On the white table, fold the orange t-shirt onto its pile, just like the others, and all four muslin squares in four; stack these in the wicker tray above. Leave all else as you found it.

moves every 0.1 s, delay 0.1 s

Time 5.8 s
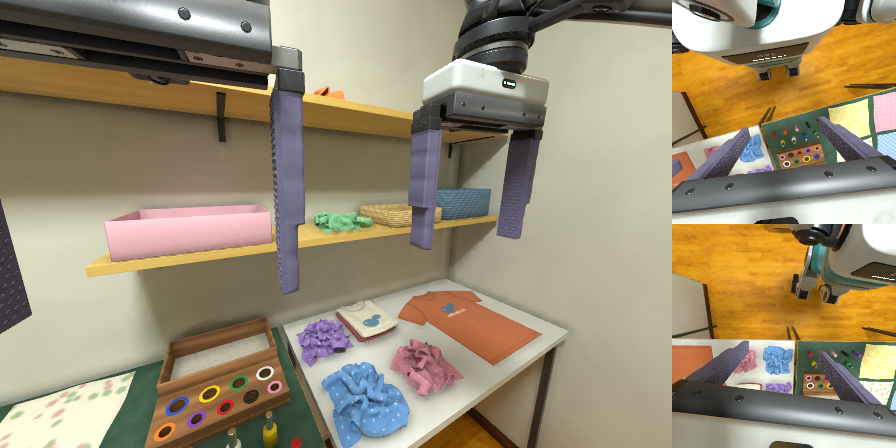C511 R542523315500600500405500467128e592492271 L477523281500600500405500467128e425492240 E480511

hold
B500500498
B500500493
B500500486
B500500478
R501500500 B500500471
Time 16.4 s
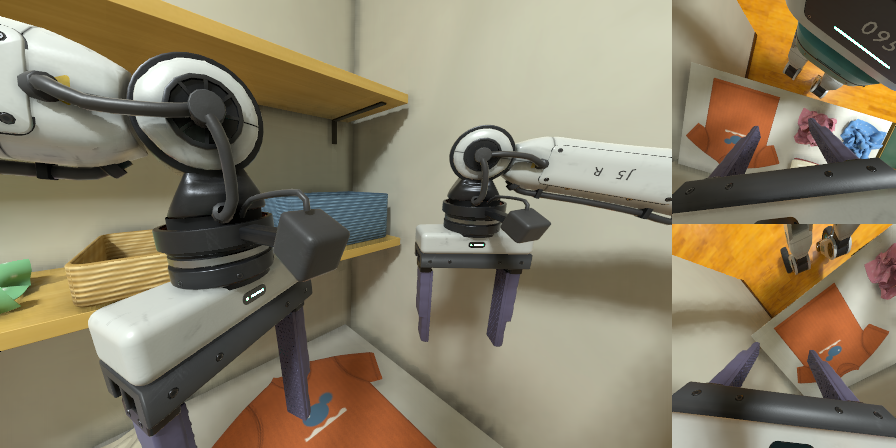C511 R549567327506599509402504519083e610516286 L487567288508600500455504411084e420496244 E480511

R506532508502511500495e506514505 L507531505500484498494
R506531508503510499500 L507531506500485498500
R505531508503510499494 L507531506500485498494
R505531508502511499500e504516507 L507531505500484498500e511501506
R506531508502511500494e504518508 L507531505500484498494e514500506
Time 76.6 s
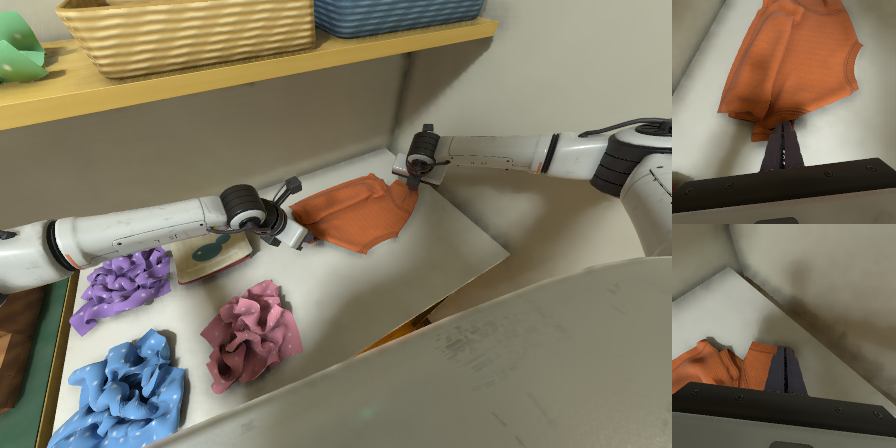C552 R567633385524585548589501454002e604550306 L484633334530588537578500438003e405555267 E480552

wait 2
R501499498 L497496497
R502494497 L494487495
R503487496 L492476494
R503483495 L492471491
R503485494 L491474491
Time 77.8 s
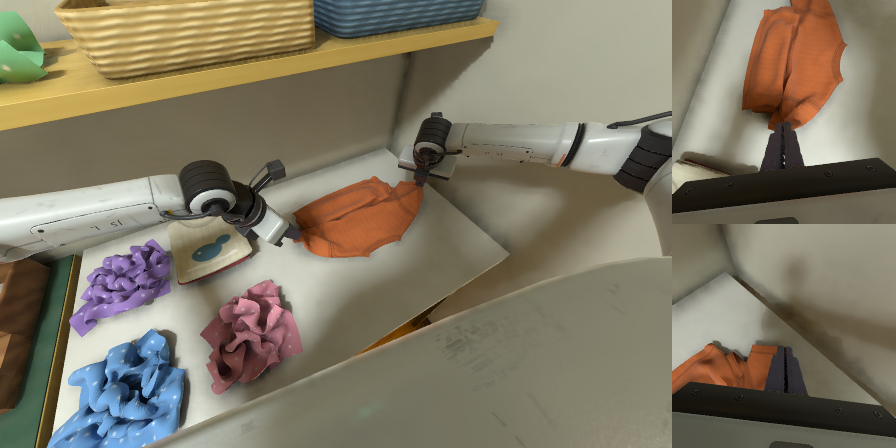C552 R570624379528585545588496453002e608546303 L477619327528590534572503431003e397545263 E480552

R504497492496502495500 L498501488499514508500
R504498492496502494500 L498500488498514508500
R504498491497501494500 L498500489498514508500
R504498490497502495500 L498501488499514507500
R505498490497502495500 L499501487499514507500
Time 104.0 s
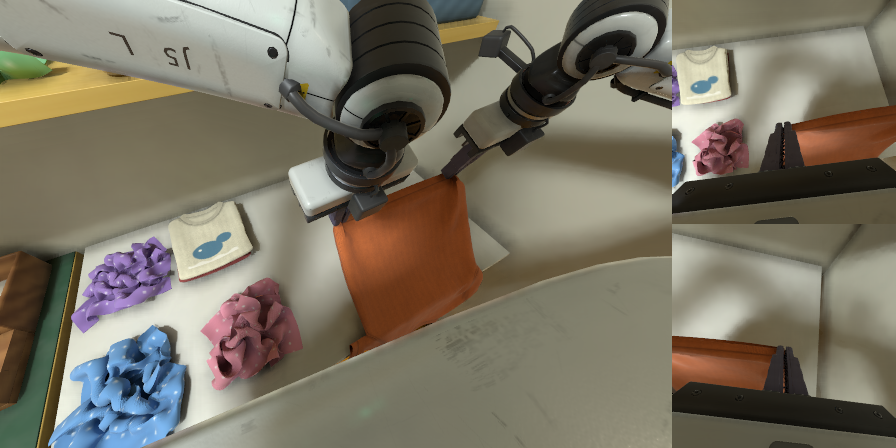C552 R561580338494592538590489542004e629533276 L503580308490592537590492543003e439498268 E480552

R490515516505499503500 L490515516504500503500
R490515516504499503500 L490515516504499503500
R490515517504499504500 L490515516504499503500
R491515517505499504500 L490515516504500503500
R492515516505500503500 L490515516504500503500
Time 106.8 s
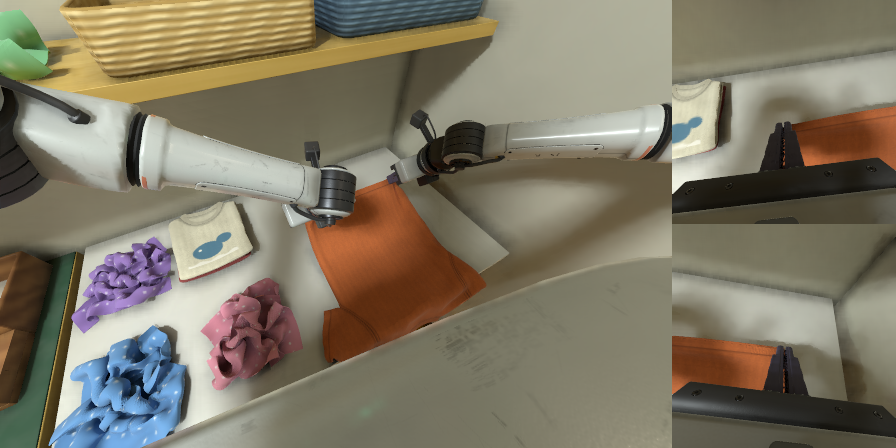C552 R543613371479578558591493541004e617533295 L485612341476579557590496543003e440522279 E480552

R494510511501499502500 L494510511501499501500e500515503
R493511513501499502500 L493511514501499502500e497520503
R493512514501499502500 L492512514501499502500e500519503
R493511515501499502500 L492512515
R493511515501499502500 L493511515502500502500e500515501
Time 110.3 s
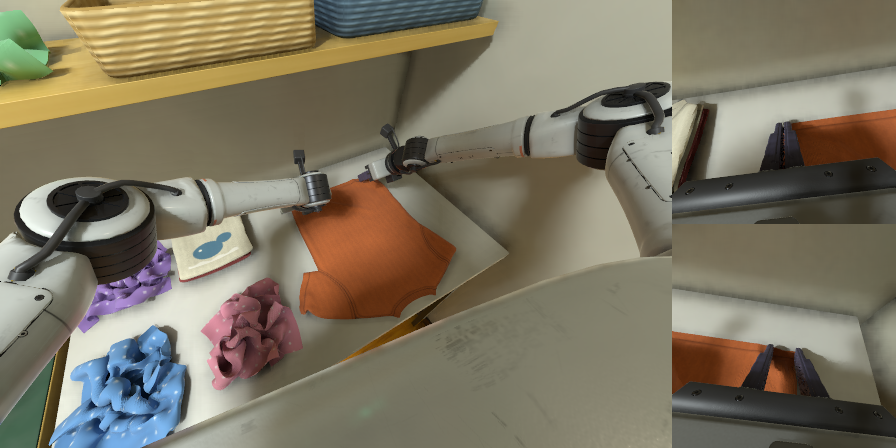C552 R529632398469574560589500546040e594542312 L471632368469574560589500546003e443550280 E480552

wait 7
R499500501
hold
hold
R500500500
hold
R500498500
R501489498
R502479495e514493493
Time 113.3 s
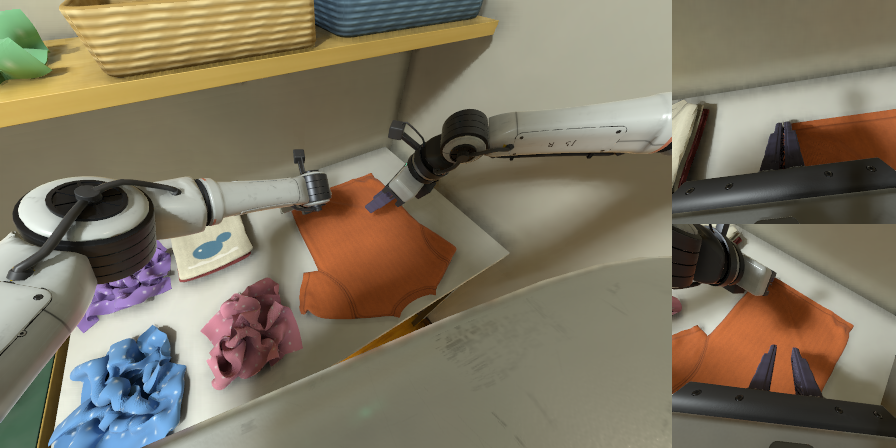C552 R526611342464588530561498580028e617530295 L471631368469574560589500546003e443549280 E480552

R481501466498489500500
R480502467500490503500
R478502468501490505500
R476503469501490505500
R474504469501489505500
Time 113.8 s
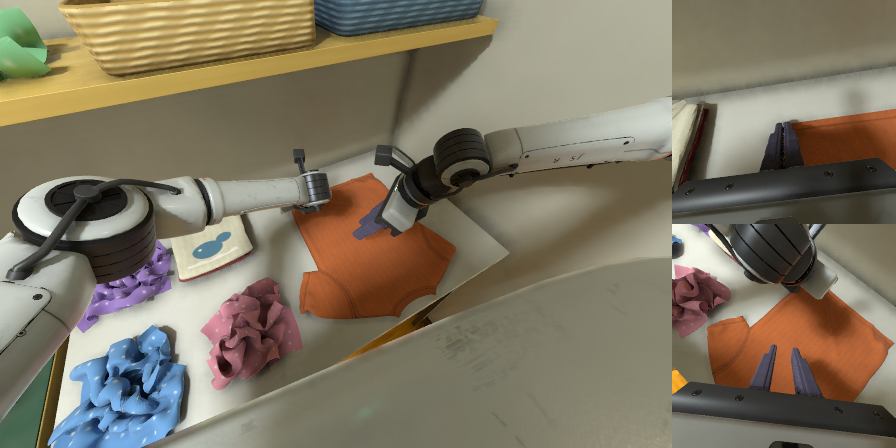C552 R516611325458588521545500589028e615531297 L471631368469574560589500546003e443549280 E480552

R472505468501489506500e487502512
R471506468501490506500e483504515
R470507469501490505500e477507518
R468508470501490505500e474512519
R466509471502490506500e471516519
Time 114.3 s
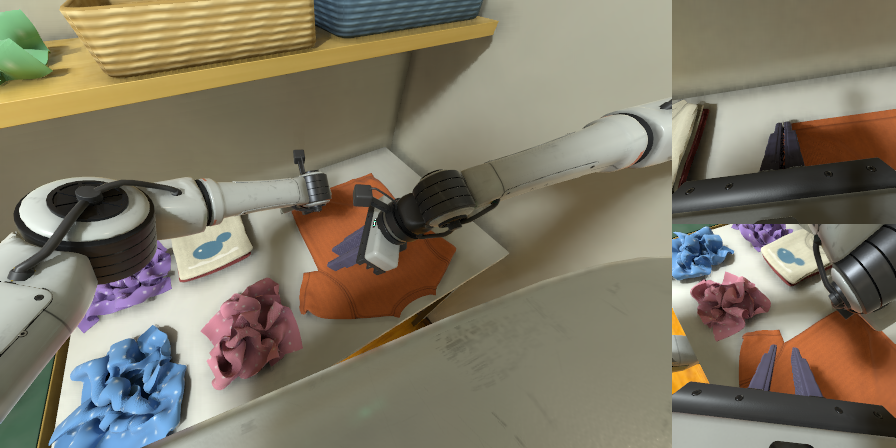C552 R501614307447583514527501596028e606533305 L471631368469574560589500546003e443550280 E480552

R466510472502490505500e469517518 Le499501499
R472508478501492504500e473515514
R481506486500494503500
R490503494500497502500
hold
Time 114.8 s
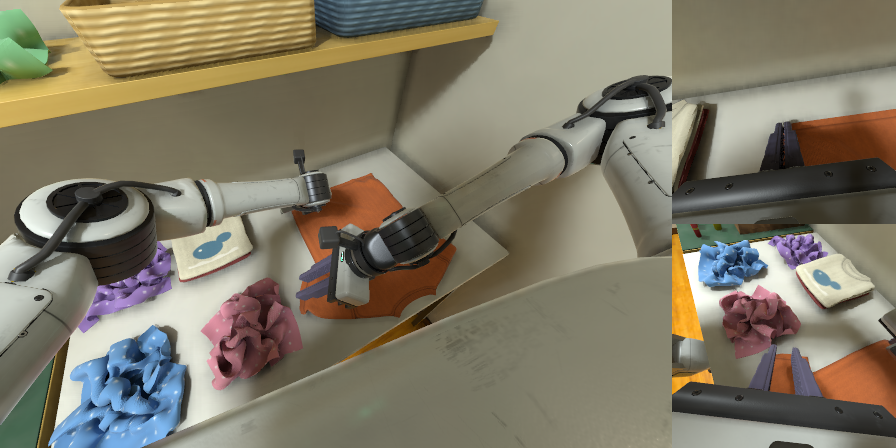C552 R483619292438578505509500600028e592541314 L471631368469574560589500546003e443550280 E480552

hold
hold
hold
R500509498
R500517496
R499522496
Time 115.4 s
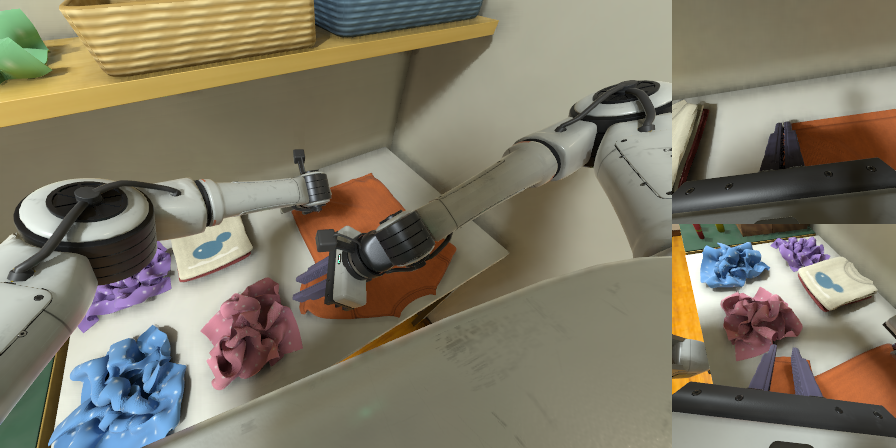C552 R482621292437578505508500600028e591543314 L471631368469574560589500546003e443550280 E480552

R499523496
R500521498
R500516499
R500510500
R500505500e503508497
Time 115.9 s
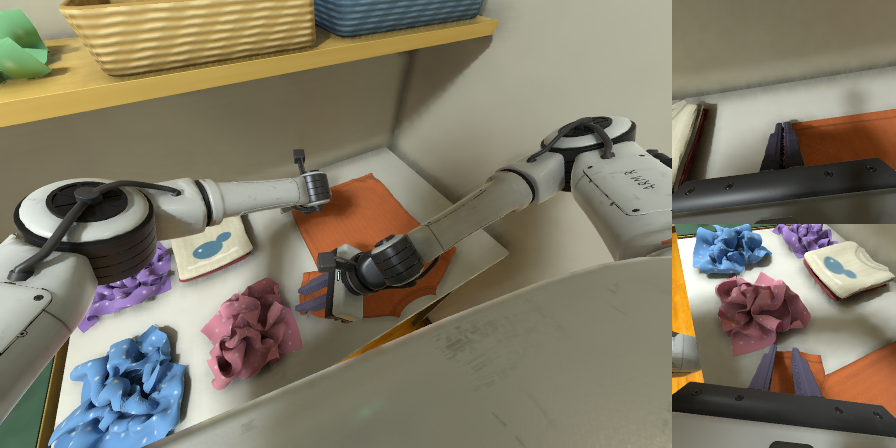C552 R482632290437578505508500600028e590553313 L471631368469574560589500546003e443550280 E480552

Re503507497
hold
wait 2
R501503500500500499491
hold
hold
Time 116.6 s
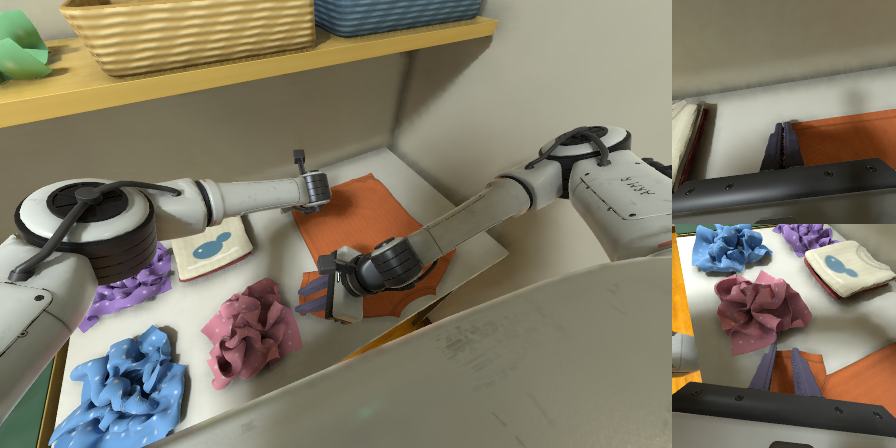C552 R482632290437577505508500600028e591555312 L471631368469574560589500546003e443550280 E480552

hold
hold
hold
R501503501500500500494
hold
hold
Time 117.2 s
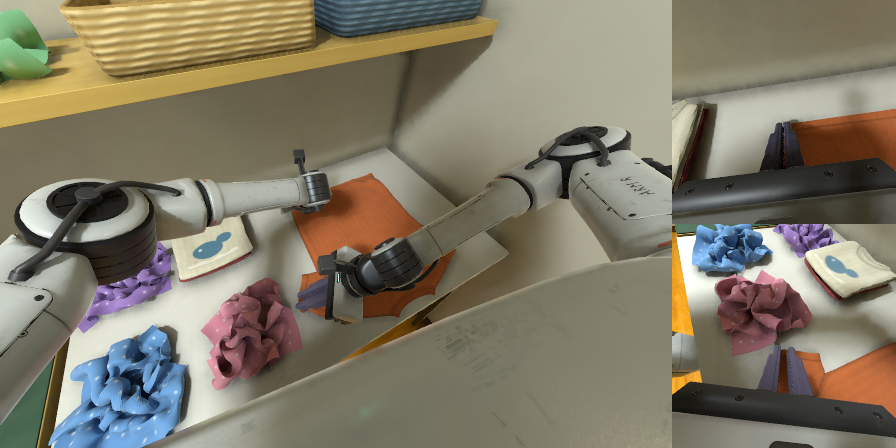C552 R482632290437577505508499600013e591555312 L471631368469574560589500546003e443550280 E480552

hold
R501503500499501499495
hold
R501503500500500499500
hold
R501503500500500499495
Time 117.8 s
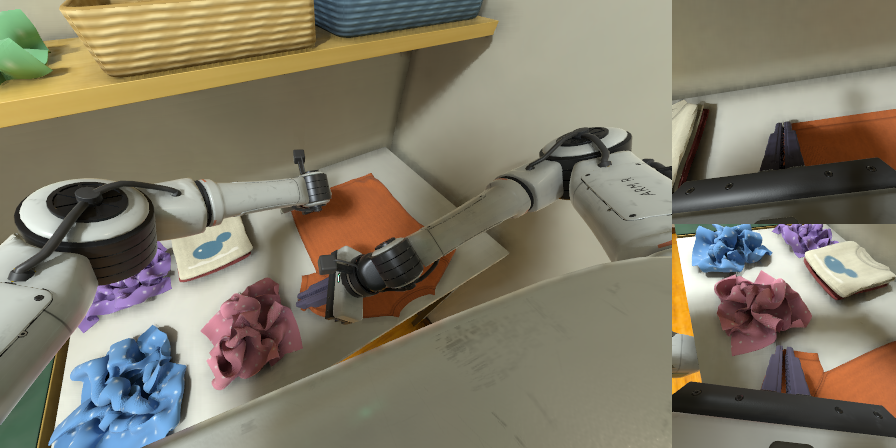C552 R482632290437577505508500600007e591555312 L471631368469574560589500546003e443550280 E480552

hold
hold
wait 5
R499496499 L498500498
R498489499 L494497496500500501500
R495481497 L490495493501500501500
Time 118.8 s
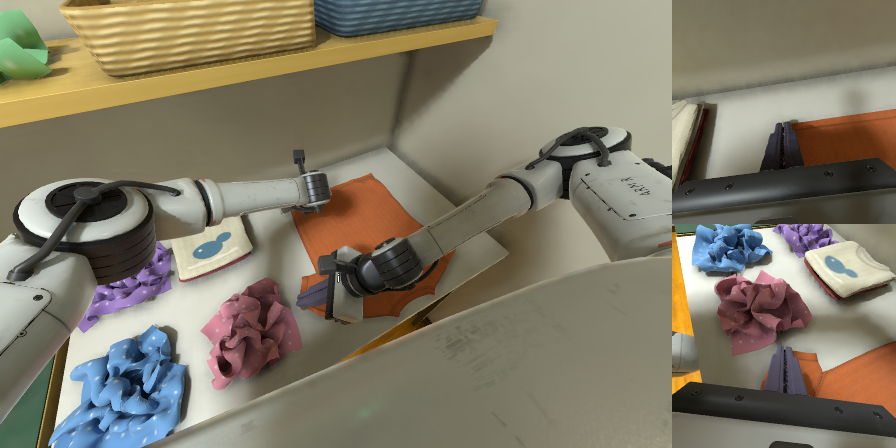C552 R482632290437577505508499600003e591555312 L471631368469574560589500546003e442550280 E480552

R493477496 L487493492502500501500
R492477495e489484507 L485493492502500501500
R490479495e488487507 L484494491502500501500
R490482495e487491506 L484495491e485489497
R489485495 L483496490
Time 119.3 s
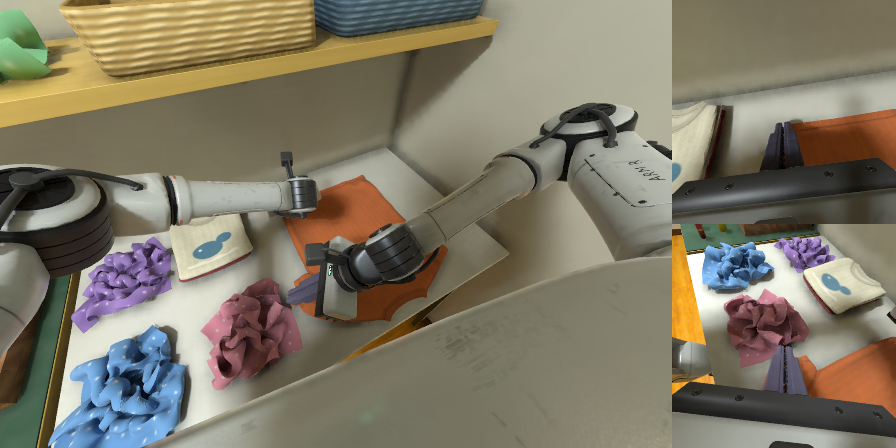C552 R478620288437578505508500600003e586548315 L463628364468571562589500546003e433545279 E480552

R488486494 L482496490
R487487493 L481497489
R485488491 L480498489500500501500
R484490491 L479498488
R483491491e476495505 L478498488
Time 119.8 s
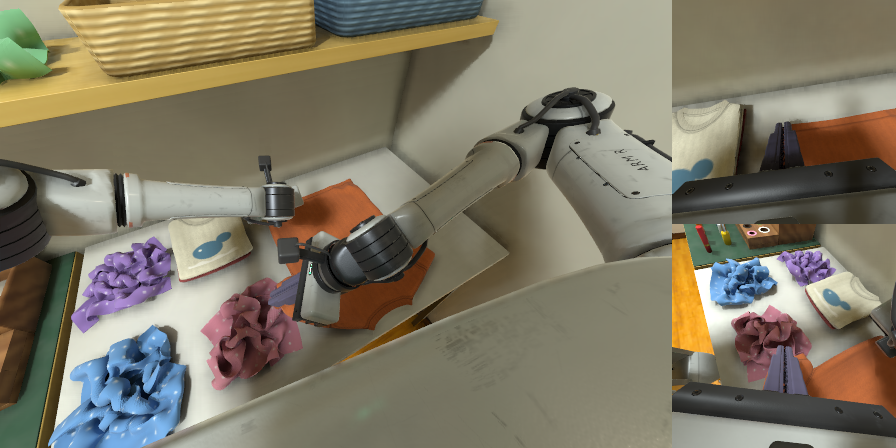C552 R471613284437578505508500600003e577546318 L453626358468571563589500546003e423540277 E480552

R483493490 L478499488
R486495492 L482500490e486494494
R491498494 L488500494e490494495
R496499497 L494500497e496497498
L498500499500499500500
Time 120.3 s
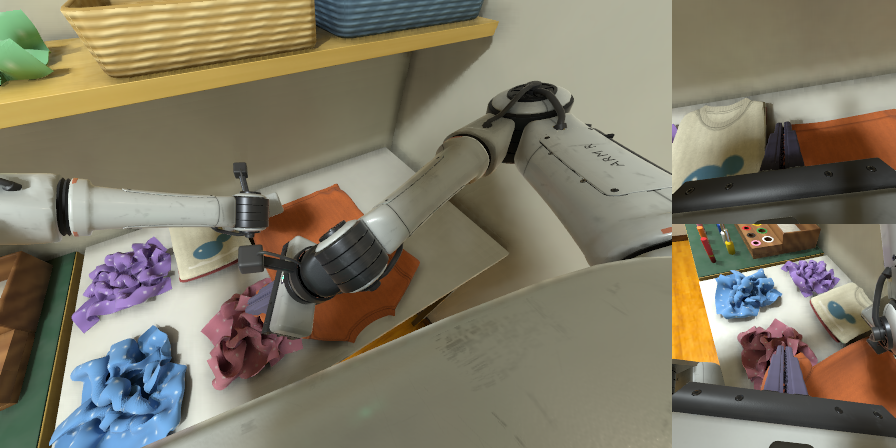C552 R463609280437578505508499600003e565545320 L443625352468571563589500545003e413537273 E480552

hold
hold
hold
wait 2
R504497502 L501499501
R508493505 L501498502
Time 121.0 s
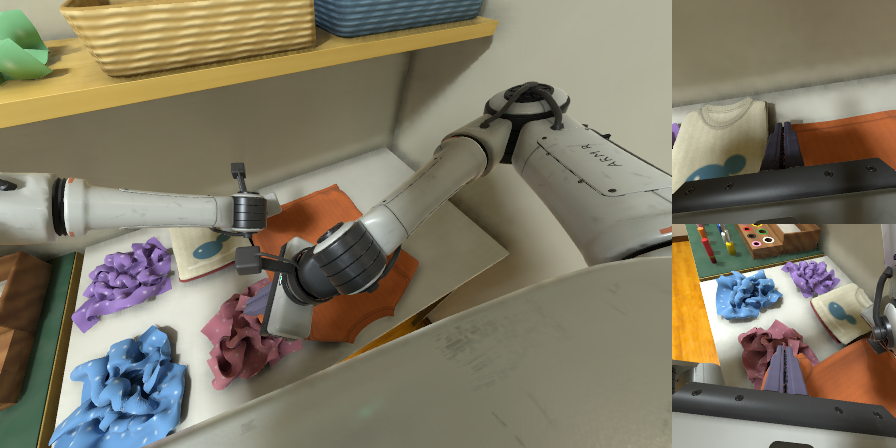C552 R463609280437578505508500600003e565545320 L442625352467571563589500546003e413537273 E480552

R512490507 L503496503
R515489509 L504496503
R517490510 L505496504
R517491509 L505497504
R517494510500499500500 L505498504
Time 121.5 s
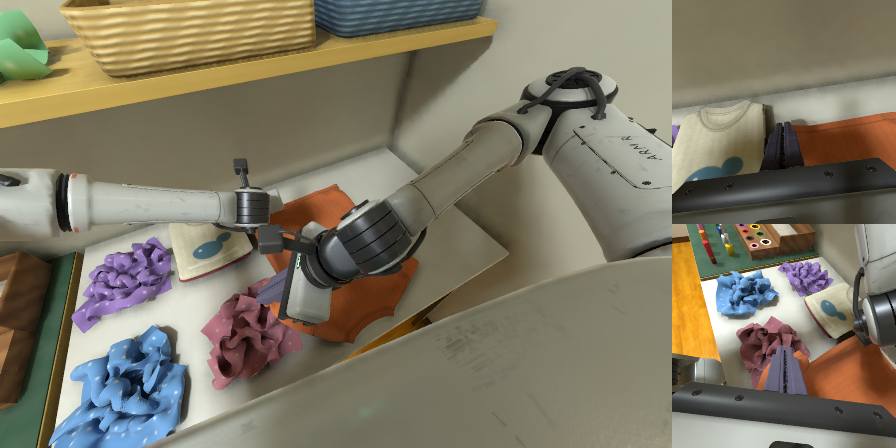C552 R470604284437578505508500600003e576540319 L444624354467571563589500546003e415536274 E480552

R518498510500498500500e529489492 L506498504
R519500510499496499500e529488490 L506499504499499501500
R519500510500494499500 L506499504499498502500
R518500511500494500500 L507499504499497503500
R519500510500494500500 L507499504499497503500
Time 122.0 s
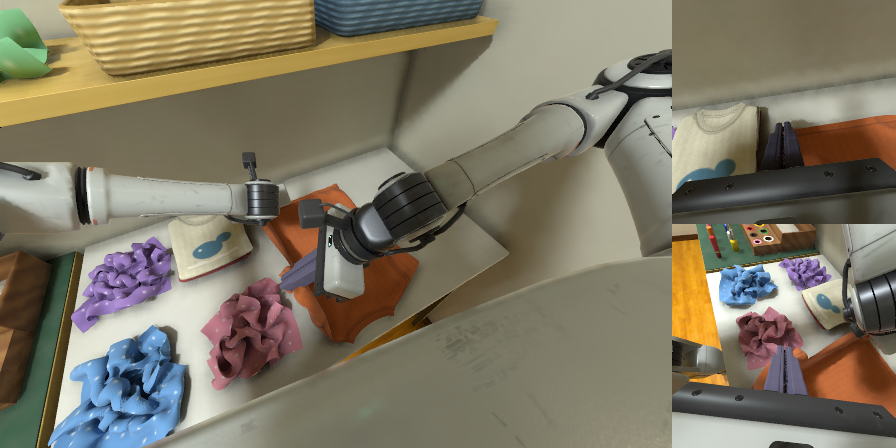C552 R480602289437578501502500600003e592535313 L447622356465571561588502548003e419536276 E480552

R519500510500493499500 L507500505499498502500
R518501510500493499500 L507500505499498502500
R517502510500492500500 L506500504499498502500
R517504509500491500500 L506500503499497503500
R517506509500491500500e515499489 L506501503499497503500
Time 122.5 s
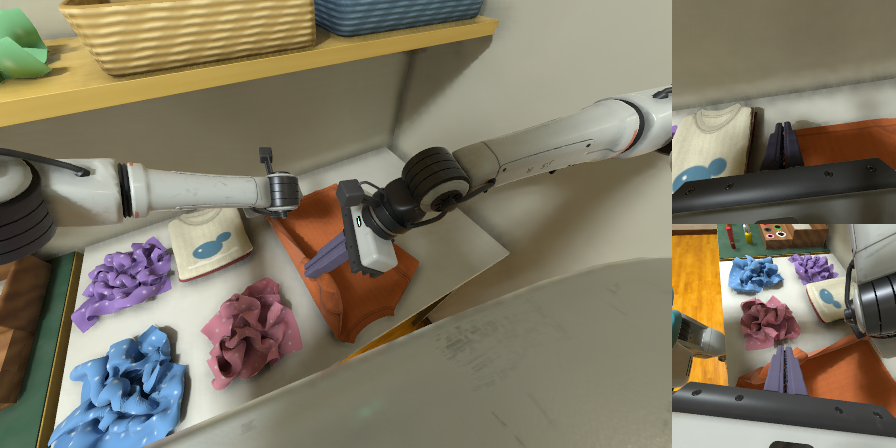C552 R490603295438578493489500599003e606533305 L451622358459571558585507552003e427538278 E480552

R517509509500491500500e513503490 L506503503499497503500
R516511509500491500500e510508492 L505504504499497503500
R516513509500491499500e509507494 L505504504498497503500
R516514508500491499500e505506496 L505503503498497503500
R515515507500492500500e505507496 L505504502499497503500
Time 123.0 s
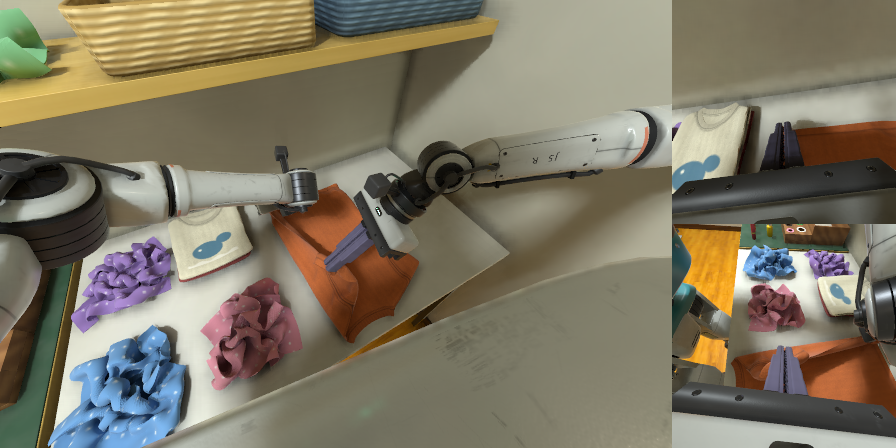C552 R500608300440578482472500596003e612536300 L454624360452570553581513557003e437542280 E480552

R514516507501493500500e504506496 L504504502499497502500e513512500
R513515507501495500500 L503504502500498502500e508514499
R512516507 L503504502500499501500
R512517506500499499500 L503504502
R511517506 L504504502
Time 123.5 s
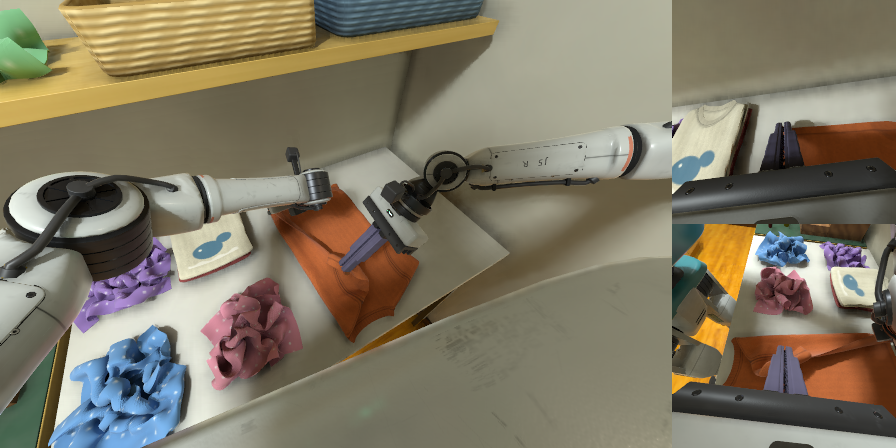C552 R507616303442578476462500593003e615540298 L457626361447569550578517560003e443548280 E480552

R510518506 L504505502
R510520506 L502505502
R509520505 L502505502
R506515503 L502504501
R504510502
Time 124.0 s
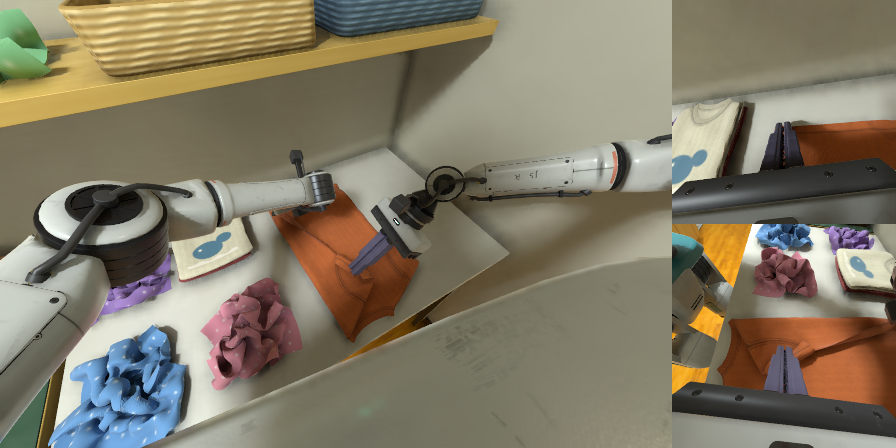C552 R513626306442578476462500592003e615543297 L458628362447569550578517560003e446551280 E480552

R502506501 L500501501
hold
hold
hold
R498494499 L499499499500501499500
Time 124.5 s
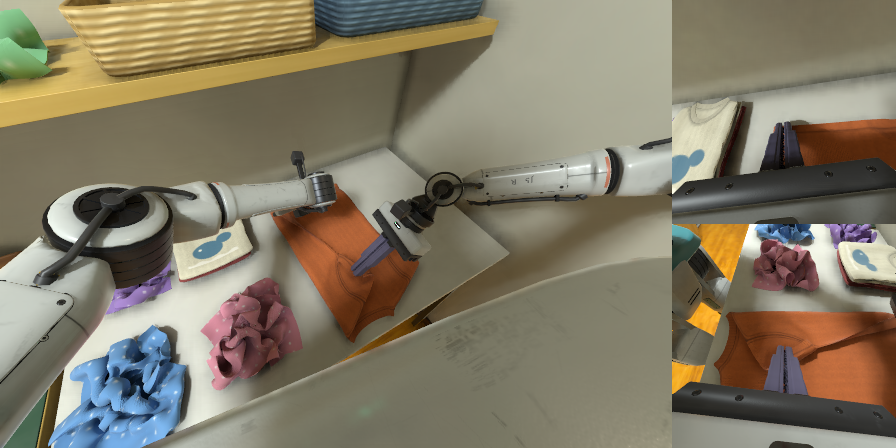C552 R514630307442578476462500593003e615544297 L459629363447569550578517560003e447551280 E480552

R495488498 L499497499
R492483496 L498495499501502498500
R490479495 L497495499501502498500
R489479495e498491503 L496495499501503498500
R488480494e497492504 L497495498501503498500
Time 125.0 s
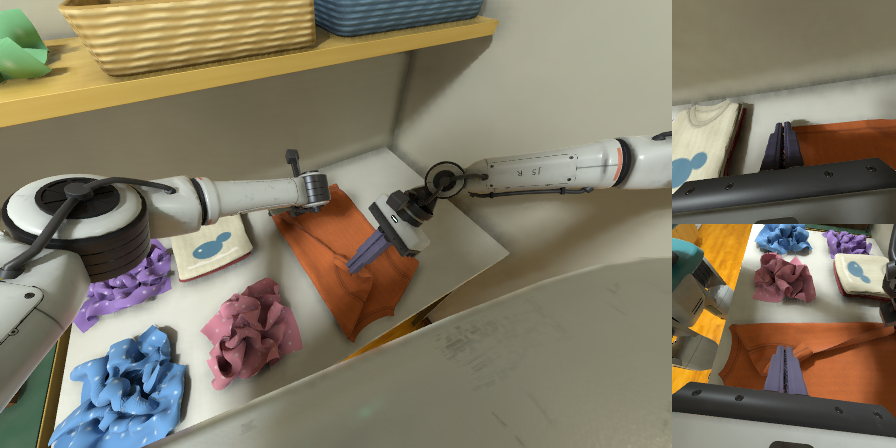C552 R511623305442578476462500593003e615542297 L458627362450569552580514558003e442549280 E480552

R487482493e495493506 L497496497501503497500
R486484493500500501500e494494504 L496496498501502497500
R485485492500503501500e496493504 L495495498501502498500
R484485492500507501500 L495496497501503498500
R483486491500508501500 L494496496502503497500
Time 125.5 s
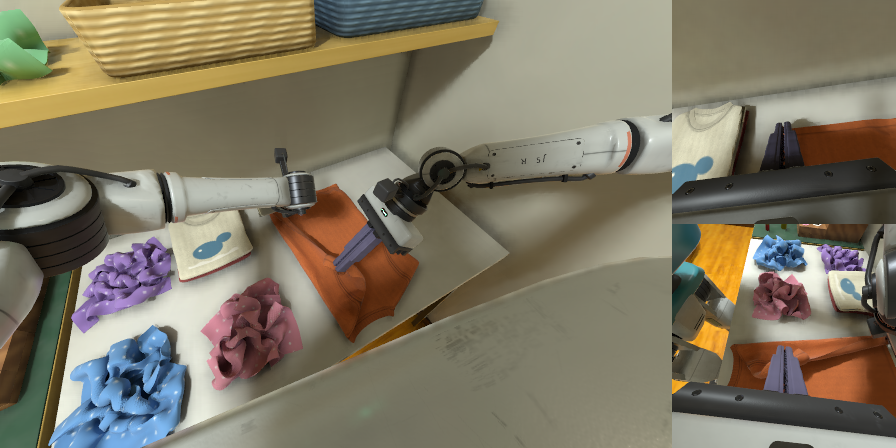C552 R503612301441578478465500594003e613538300 L455625361457570557584509553003e433545279 E480552

R482487491500508500500 L493496496502503497500
R480488491500508500500 L493496496501503498500
R480489490499508500500 L493497496501503498500
R480492490499508500500 L493498496501503497500
R480495490500508500500 L493499496501503497500
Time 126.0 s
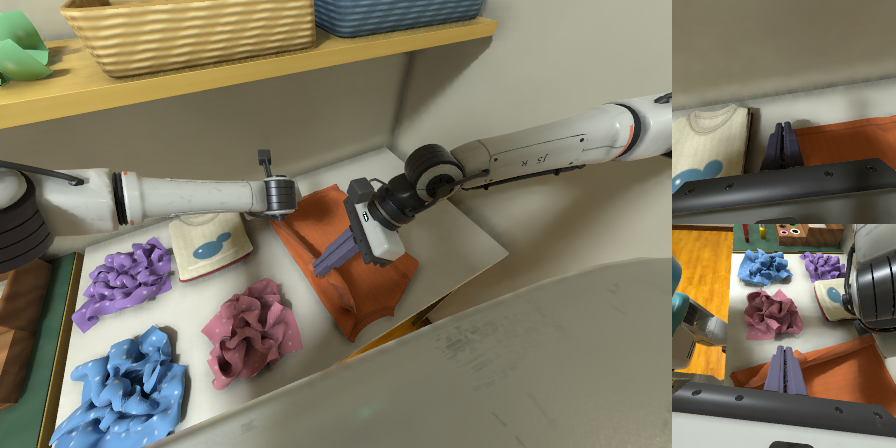C552 R493606297439578487479500598003e607534304 L452623359463570561587503549003e423541277 E480552

R479498490500508501500e476495513 L493500496501502498500
R478501489500508501500 L493501495
R476505488500507500500 L492502494
R475507488500507500500 L491503494
R477508490500508500500 L491504495e493497498
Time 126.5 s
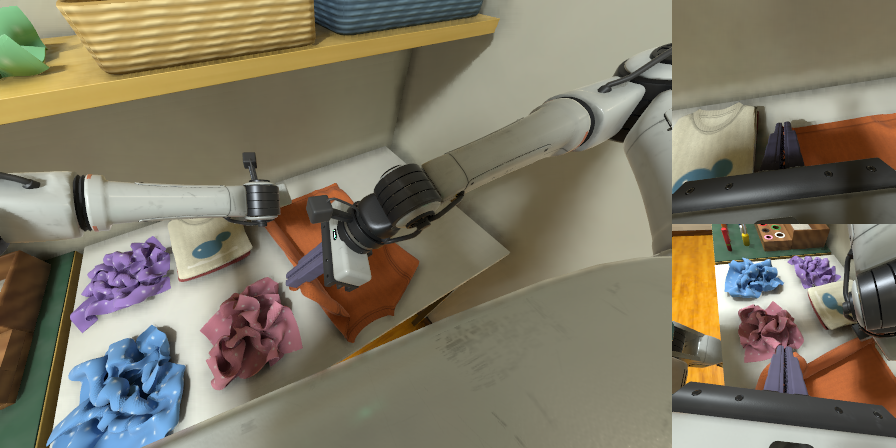C552 R479606290437578496494500600003e593532313 L447622356467571563589500546003e416539275 E480552

R482506492500507501500 L494504496
R491503496
R501501501500500500500 L500501500
R511499506500496500500 L503499502
R519497511500493500500 L507498504
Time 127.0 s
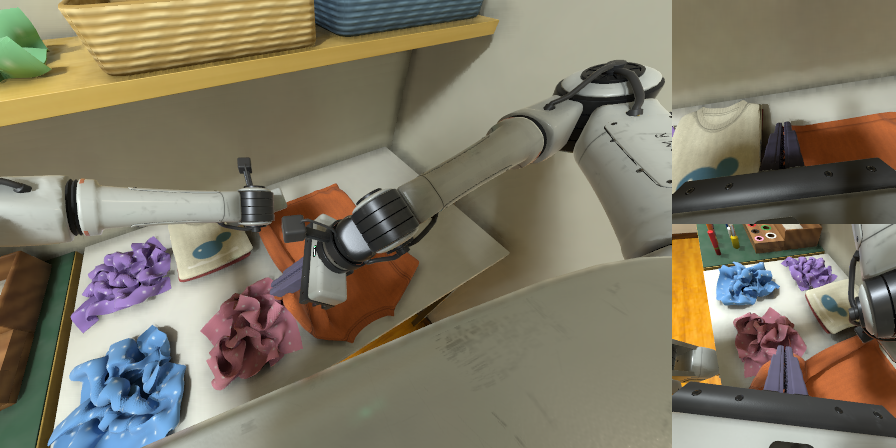C552 R474608288437578500500500600003e583538317 L445624354467571563589500546003e414539274 E480552

R524496514499492500500e530480486 L509498505
R524498515499492499500 L509498505
R522500513500491499500 L507499505499498502500
R520503512500490500500 L507501504498496504500
R519507511500490500500 L507502504498494506500
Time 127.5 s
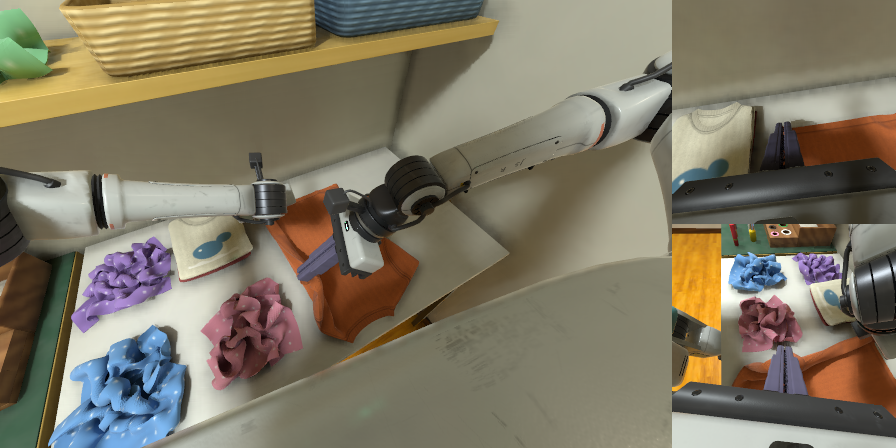C552 R487607295438578490484500599003e598531310 L450623357464571561588503548003e419540276 E480552

R518511510500489500500 L506504504497493506500
R517515509501489500500 L505504504497493506500
R516516509501489500500 L505504503497494506500
R515516508500491499500 L505505502498495505500
R514516507500495499500 L504504502499496503500
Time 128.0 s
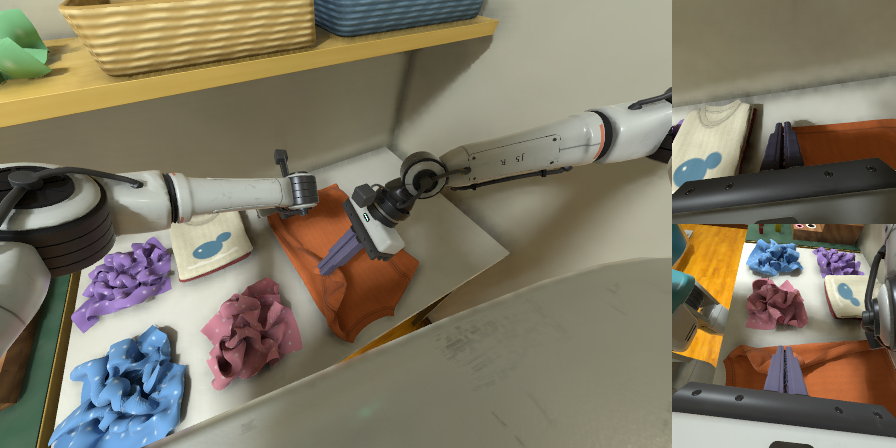C552 R496614301441578478465500594003e605536305 L453625359450569552580515558003e435545280 E480552

R513517507501497500500 L503505501
R513519507 L503504502
R512520507 L502505502
R510520506 L502505502
R507517505e500504500 L501504501
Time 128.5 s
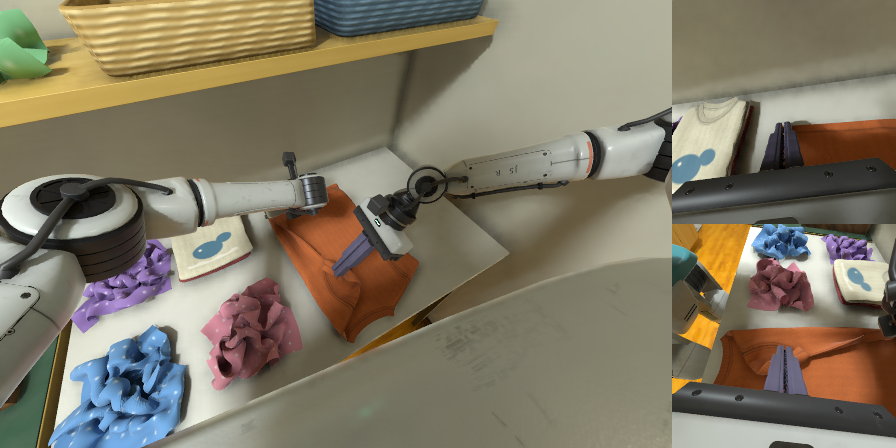C552 R503625304442578476462500592003e609541303 L455628360447569550578517560003e441549280 E480552

R505512503e499500501 L501503500
R502506501e498501501 L501502500
hold
hold
hold
R500500500500500500515 L501500501500501499515
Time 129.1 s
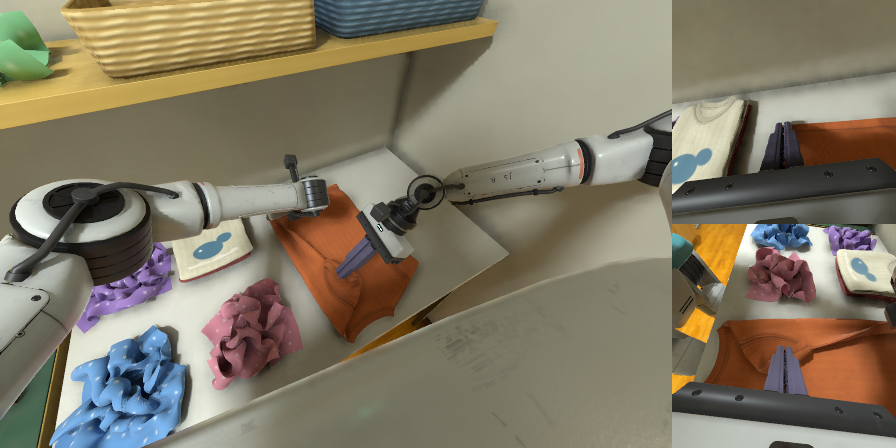C552 R505629305442578476462500592003e608543303 L455630360447568550578517560003e442550280 E480552

R500500500500500500519 L503500502501503498526
R500499500 L505500503502505496500
R500499500500500500529 L507500504502505495539
R500498500 L509500506503505495500
R501498501 L512501507503506495500
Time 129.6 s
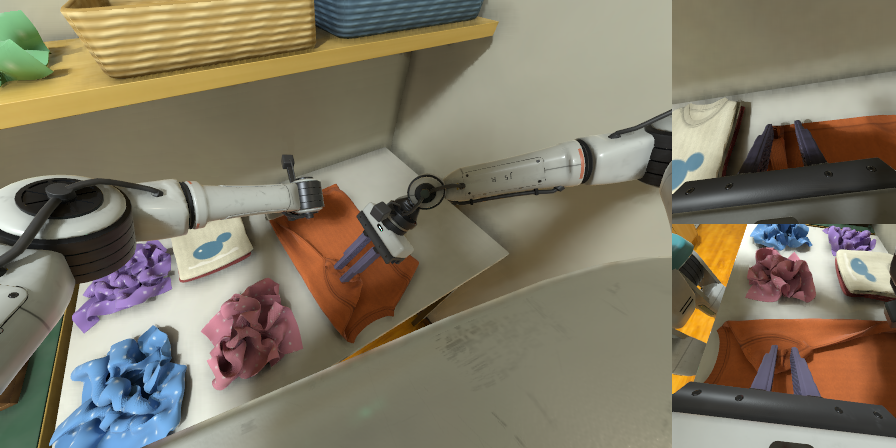C552 R505629305442578476462500592032e609543303 L458630362455570556583510555042e438549280 E480552

R502498502 L513502507503506495500
R504497502 L515503507503506495500
R504495502 L512501506502505495500
R504494502 L508497503501504496500
R504492502 L505492501501503498500
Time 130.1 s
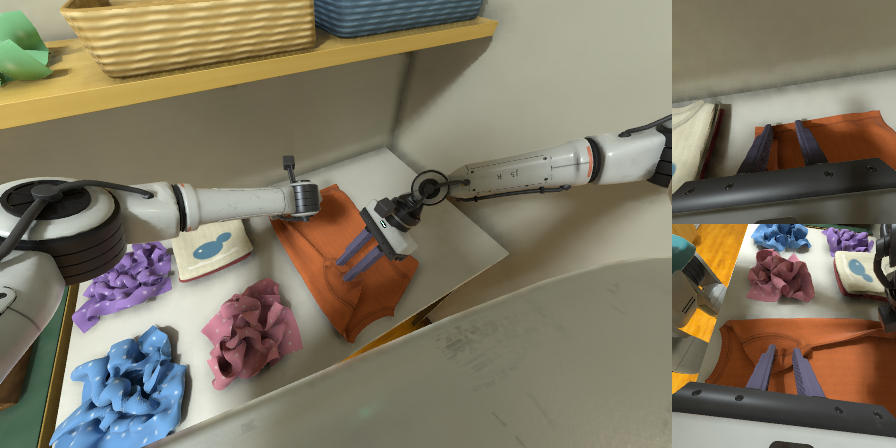C552 R506627306442578476462499592032e610542302 L465630365468571563589499546042e435549279 E480552

R504490502 L504489500501502499500
R504488502 L504485499501502498500
R504487502 L503482498501502498500
R503488502 L502484498
R503492502 L502488499501501499500
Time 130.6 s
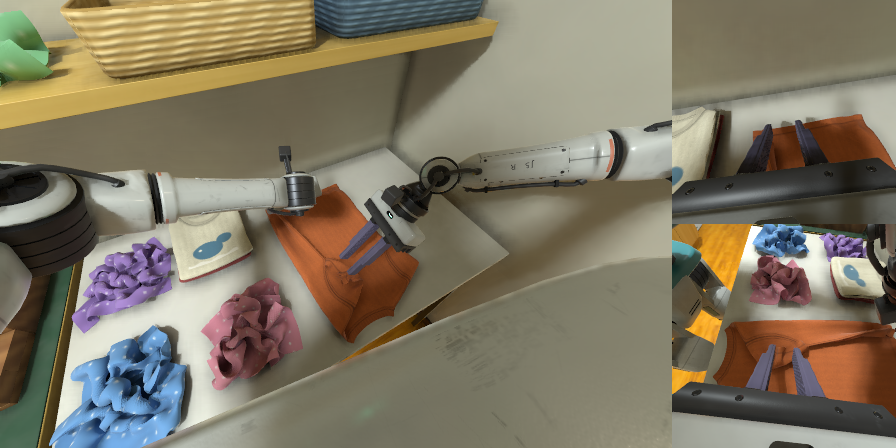C552 R509622307442578476462499592032e613540299 L467624364473571565591496542042e431544279 E480552

L501494499
R500499500 L500498500
hold
hold
R505497506499504500500e500501500 L500497498499501500500e499493500
R512495513499508500500e512498489 L500493496498503500500
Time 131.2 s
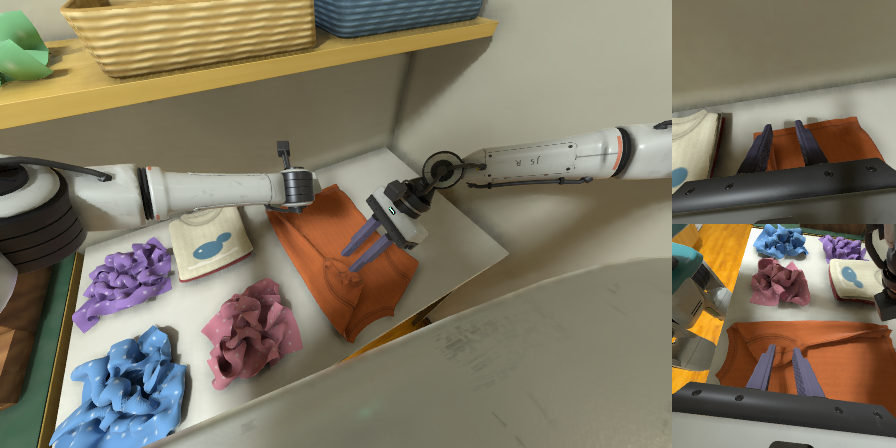C552 R509619308442578476462500592032e614540299 L467620364474570566591495541042e429542279 E480552

R518492519500512500500 L500490493498505500500
R520491523500514499494 L501488491498506500500
R520491525500515499500 L501489491498505500500
R519492526500515499500 L501490491498505501494
R517493525500515499504 L503490490497506501500
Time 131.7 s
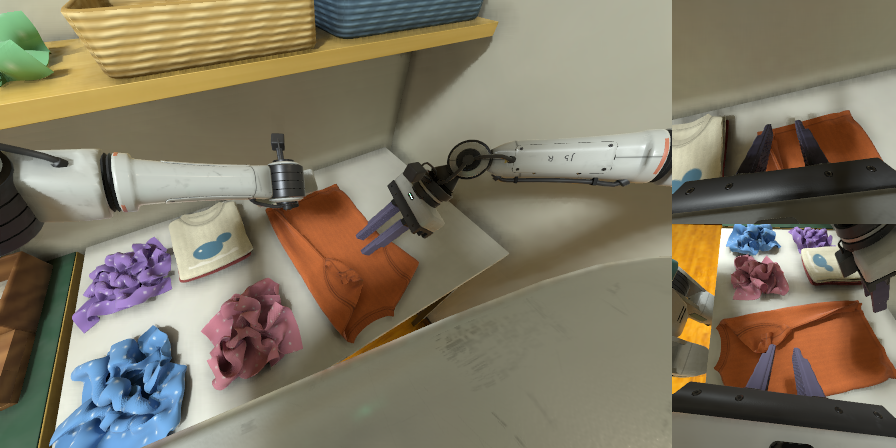C552 R517616317439578487481501598032e622539290 L467615361479572566594496534042e424536278 E480552

R516493525500515499500 L503490489497506500500
R515493524500515499500 L504492488497506500500
R513495524500515498500 L505493488498506500500
R512495524500515499500 L506494488498506500500
R510495524500515499500 L505495488497506500500
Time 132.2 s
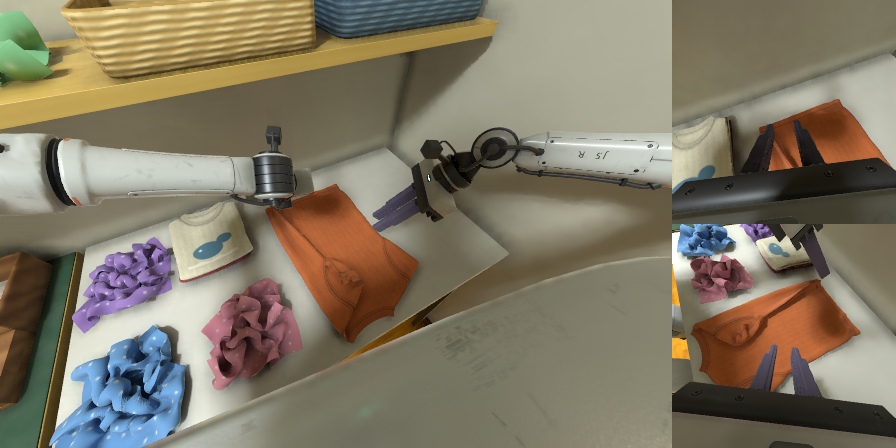C552 R527612331439579505510501600026e626539283 L469610355486575564597498524036e419531275 E480552

R509496523500515499500 L506495487497506500500
R507497522500515499500 L507495487498505500490
R506498522500516499500 L508496486498505500500
R504498522500516499500 L508497486497506500500
R503497521500515499500 L507498486497506500500e498491497
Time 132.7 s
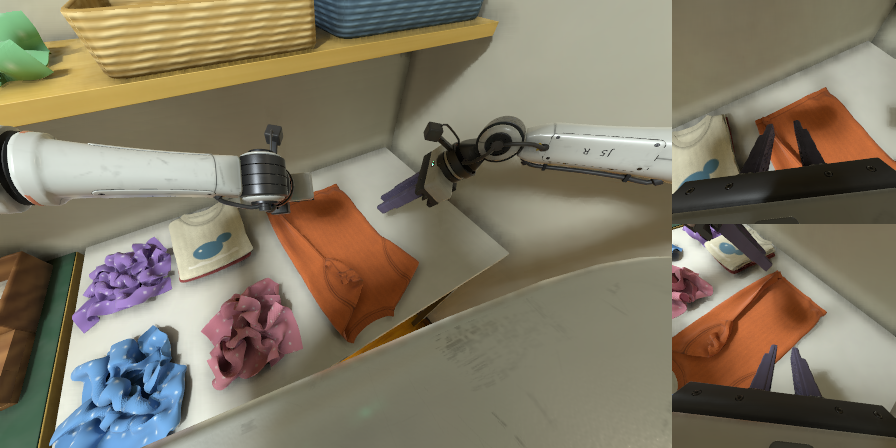C552 R532610345445581523541501591026e626538283 L473607347493578562599499512036e415527273 E480552

R501498520500515499500e494495509 L508498485497506500500e498492497
R500499520501515499500e492493511 L509498485498506500500
R499499519501515499500 L509499485498506500500
R498500517500516499500 L509500485498507500500
R496500517500515499500 L510500485498507500500
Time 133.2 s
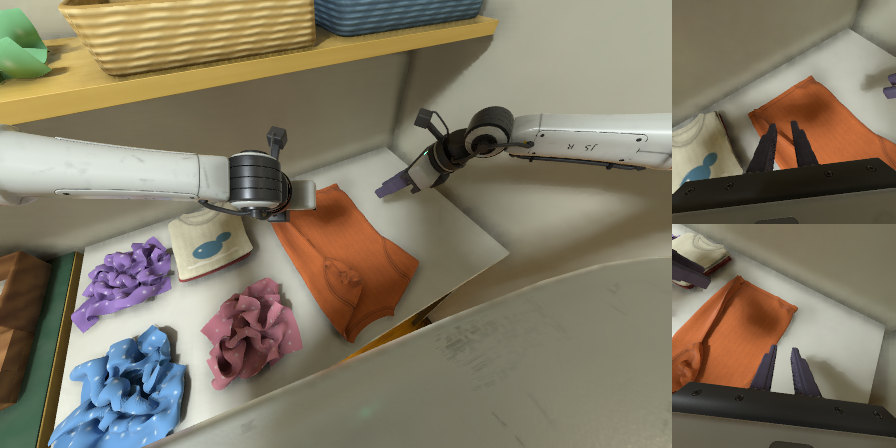C552 R533608356456581538565500576026e623536288 L478605338500581559600500500026e413524272 E480552

R493501517500514500500 L513501485499509500500
R492501518501514500500 L518502486501512500500
R490502517502514500500 L523503488502514499500
R489503517502514501500 L527504489502514499500e505503503
R488504517501513501500 L532505490502513499500e510503506
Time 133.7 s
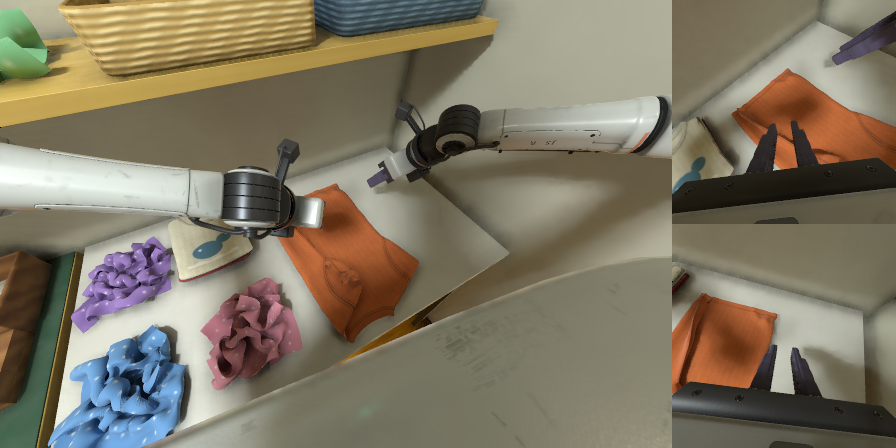C552 R529609366468581549583499555026e614534298 L486606330512580558598500480026e411524271 E480552

R487505517501513501500 L537506492502513499500e514505508
R485505517502514500500 L540507492502513499500e517507509
R483506516502514500500 L543508492502513499500e520509510
R481507516502513501500 L547508493502514498500e523511510
R480508516502513501500 L549509494502514498500e526512510
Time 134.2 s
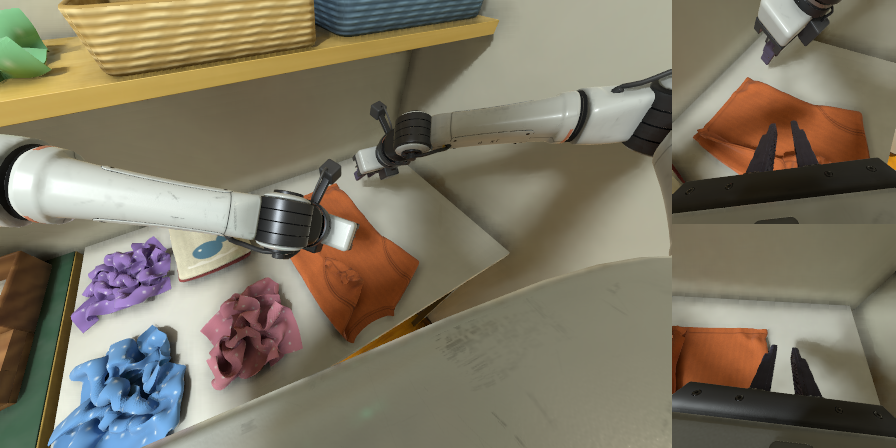C552 R522611374480580557594499534026e600535309 L504609326526578556591499458026e420527275 E480552

R478508516502513500500 L551511493502513499500e531513510
R477509515502513500500 L552511493502513499500e535514509
R476510514502513501500 L554512493502513499500e536515507
R475509513502513501500 L552512493502513499500e536514505
R479508510501510500500 L541510494501510499500
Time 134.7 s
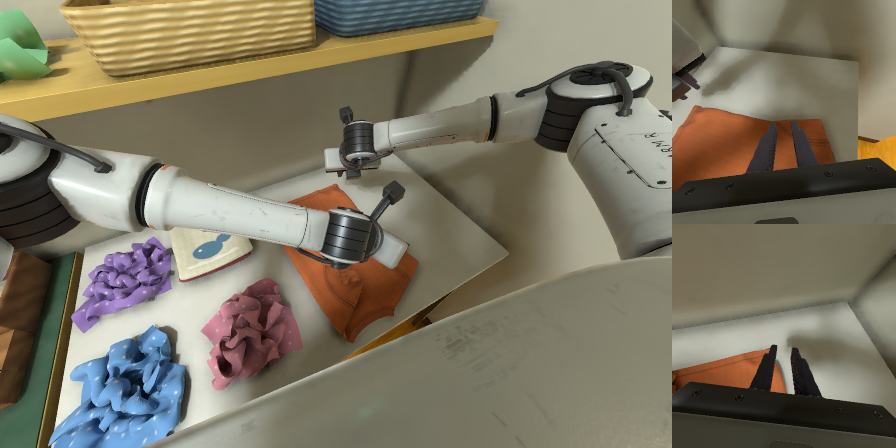C552 R509617384496577563600499507026e578539318 L536616321543576549576500435026e439535280 E480552

R485506507501506500500 L528506496501507499500e517513501
R493504503501503501500 L514504498501504499500
hold
R500498500500500500500
hold
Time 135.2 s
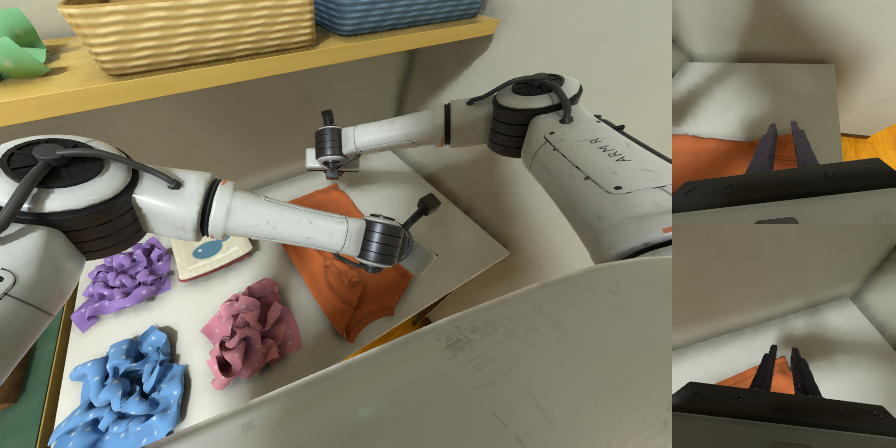C552 R502619387503576564600500495026e567542320 L549619319549574545567500426026e447539281 E480552

hold
R499508499 L501509500
R498517498 L503518499e501521499
R498523498 L503522499e500529498
R498523498 L502523500e500526497
